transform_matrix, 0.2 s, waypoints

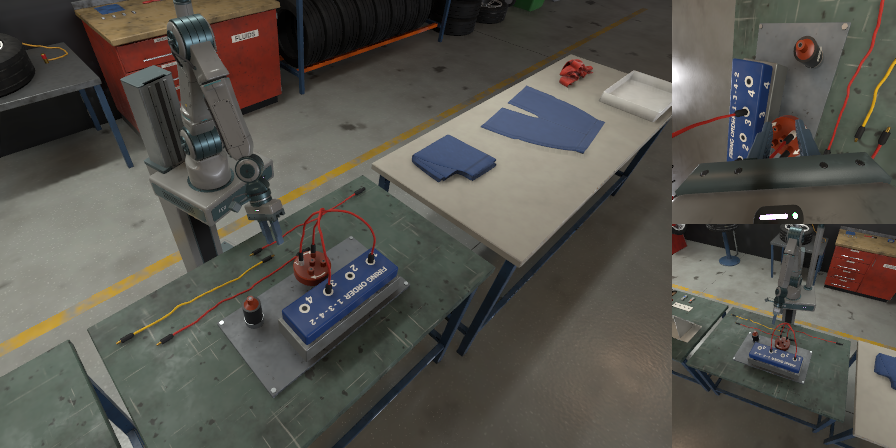R 473 -136 249, 45 -18 -87, -89 -5 -45, 32. Base. Camera 1025 -706 1117, -36 60 -71, 84 55 4
matrix: -0.034 -0.891 0.454 0.473 -0.982 -0.053 -0.179 -0.136 0.184 -0.452 -0.873 0.249; gripper: 0.032
base: 0.000 0.000 0.000

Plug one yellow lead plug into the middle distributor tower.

matrix: -0.040 -0.889 0.456 0.472 -0.990 -0.025 -0.136 -0.145 0.132 -0.457 -0.880 0.244
